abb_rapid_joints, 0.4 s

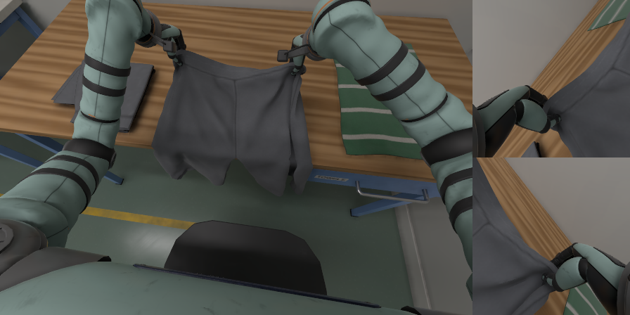R joints 68 35 -39 104 74 -114 89, 570 -70 950, 4 1 -100, 99 15 4, 0, tips 14 36 102, 16 50 105, 3 48 105. L joints 47 32 -4 108 74 -124 61, 572 230 951, 3 -1 -100, -99 15 -4, 0, tips 16 -37 103, 17 -50 105, 3 -45 103. Torso joints 203. Base. Head 8 55. Camera 152 11 1301, 41 8 -91, 14 -99 -2
T_ROB_R: MoveAbsJ [67.5,34.6,-39.4,103.8,73.5,-113.6,89.0], vmax, fine, tool0;
T_ROB_R: g_MoveTo 0.0;
T_ROB_R: Set_thumb [13.9,36.4,102.5];
T_ROB_R: Set_index [16.4,49.7,105.0];
T_ROB_R: Set_middle [3.2,48.3,104.5];
T_ROB_L: MoveAbsJ [47.2,31.7,-3.6,108.2,74.4,-124.1,61.4], vmax, fine, tool0;
T_ROB_L: g_MoveTo 0.0;
T_ROB_L: Set_thumb [15.6,-37.1,102.6];
T_ROB_L: Set_index [17.4,-50.0,105.2];
T_ROB_L: Set_middle [3.2,-45.3,102.9];
Set_torso [203.3];
Set_base [0.0,0.0,0.0];
Set_head [8.0,55.1];

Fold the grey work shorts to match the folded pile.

T_ROB_R: MoveAbsJ [68.1,31.3,-40.4,92.3,66.6,-104.8,81.6], vmax, fine, tool0;
T_ROB_R: Set_thumb [16.5,61.4,88.4];
T_ROB_R: Set_index [16.9,30.3,95.8];
T_ROB_R: Set_middle [4.1,40.0,100.4];
T_ROB_L: MoveAbsJ [49.5,29.5,-5.9,97.3,64.3,-113.1,53.9], vmax, fine, tool0;
T_ROB_L: Set_thumb [16.8,-61.2,88.5];
T_ROB_L: Set_index [16.7,-29.5,95.4];
T_ROB_L: Set_middle [3.8,-40.2,100.1];
Set_base [-0.2,-0.2,0.0];
